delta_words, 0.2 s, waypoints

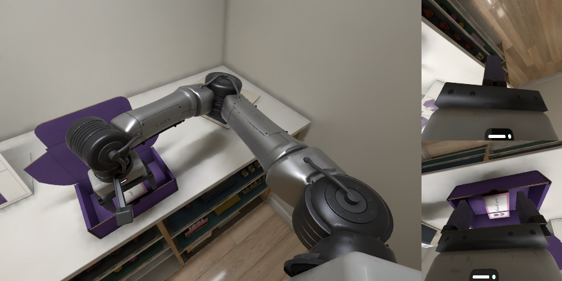R -187 413 210, 0 100 0, -80 0 -59, 87. L -308 377 -84, 0 100 0, -28 0 -96, 0. Base. Head -72 48. Camera 529, 0 74 67, 100 0 0

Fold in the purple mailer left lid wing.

R left 4 near 8 ccw 2 L right 0 B507508478
